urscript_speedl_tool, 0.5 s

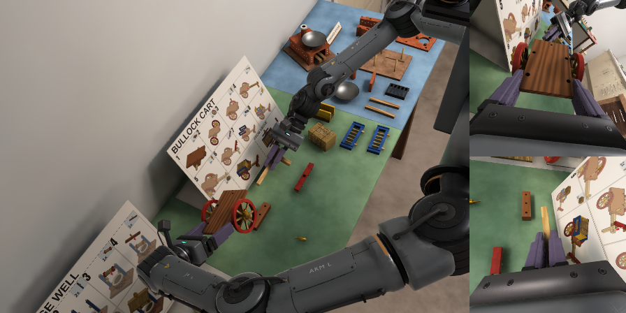R -27 1151 849, -56 60 -57, -82 -32 48, 11. L -176 1070 595, 56 36 75, 79 -50 -35, 84. Base. Camera 1234, -9 79 61, 99 12 0

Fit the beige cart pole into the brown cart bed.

speedl(in_tool([0.078, 0.038, -0.015, -0.37, 0.05, -0.56]), a=5) # right
rq_move(254) # right
speedl(in_tool([-0.007, -0.005, 0.015, 0.00, 0.00, 0.00]), a=5) # left
rq_move(55) # left
set_base([0.000, 0.000, 0.000])
